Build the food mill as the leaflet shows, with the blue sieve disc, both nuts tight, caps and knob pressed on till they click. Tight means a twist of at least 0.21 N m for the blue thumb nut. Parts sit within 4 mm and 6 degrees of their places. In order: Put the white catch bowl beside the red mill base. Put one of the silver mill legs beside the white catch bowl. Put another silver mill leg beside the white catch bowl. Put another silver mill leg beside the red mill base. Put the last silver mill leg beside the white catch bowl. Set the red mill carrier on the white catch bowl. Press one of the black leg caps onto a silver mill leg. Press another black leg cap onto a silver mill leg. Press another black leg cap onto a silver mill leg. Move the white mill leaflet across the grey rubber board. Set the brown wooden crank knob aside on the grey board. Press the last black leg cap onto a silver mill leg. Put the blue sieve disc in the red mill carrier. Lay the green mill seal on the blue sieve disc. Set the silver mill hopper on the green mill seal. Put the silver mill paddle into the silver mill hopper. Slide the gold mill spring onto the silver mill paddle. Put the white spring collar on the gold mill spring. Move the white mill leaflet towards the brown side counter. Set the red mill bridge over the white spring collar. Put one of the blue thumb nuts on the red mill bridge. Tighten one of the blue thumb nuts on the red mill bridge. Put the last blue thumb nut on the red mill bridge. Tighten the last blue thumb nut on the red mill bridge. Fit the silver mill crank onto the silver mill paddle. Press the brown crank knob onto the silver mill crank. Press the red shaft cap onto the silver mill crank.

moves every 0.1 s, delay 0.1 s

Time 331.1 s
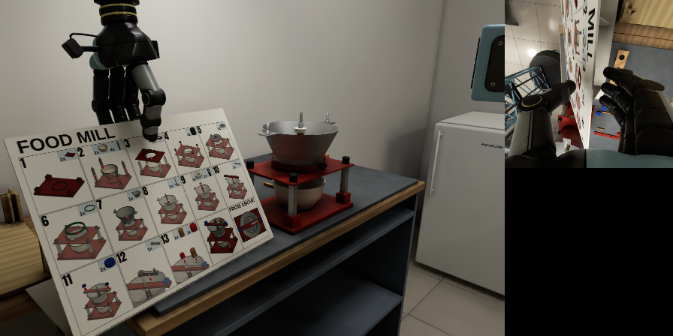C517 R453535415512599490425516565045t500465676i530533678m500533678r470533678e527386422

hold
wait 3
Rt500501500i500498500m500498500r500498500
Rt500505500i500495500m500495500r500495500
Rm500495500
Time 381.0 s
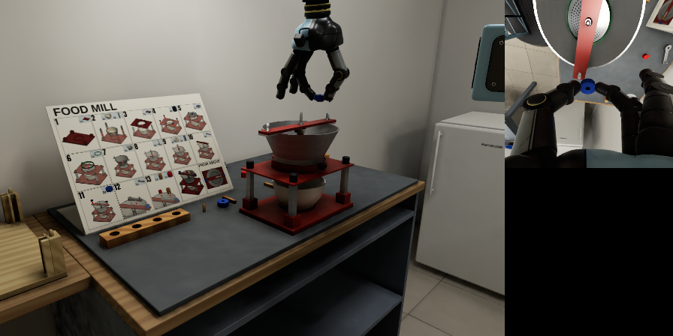C517 R547526492508599515414500551024t500474675i530596676m500521677r470594676e580357440

R506509501500495499500
hold
R501500500
hold
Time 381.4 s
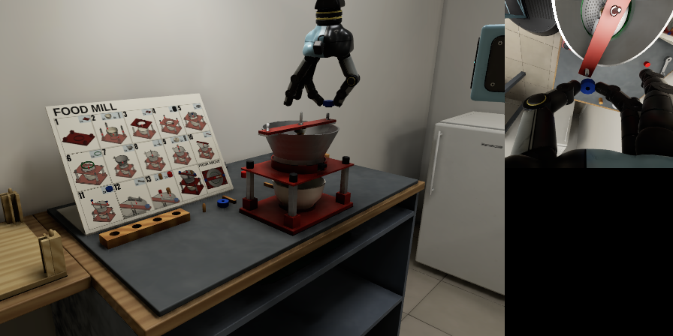C517 R550529492508599515411500545024t500474675i530596676m500521677r470594676e579358441

R500500501500500500500
hold
R500500500
hold
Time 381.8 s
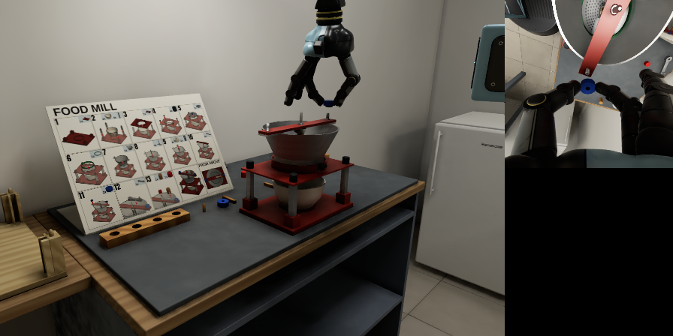C517 R550529493508599515411500545024t500474675i530596676m500521677r470594676e579358441

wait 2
R500500499
R499501497
R498502495
R498502494
